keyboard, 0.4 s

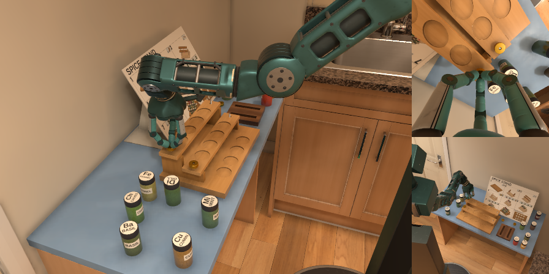R -110 548 765, -1 100 0, -17 0 -99, 6, tips 0 -12 153, 9 5 152, -10 6 152. Base. Camera 680, -2 57 82, 100 3 0

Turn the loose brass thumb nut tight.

> a1 r9 q21 z2 index 1 1 0
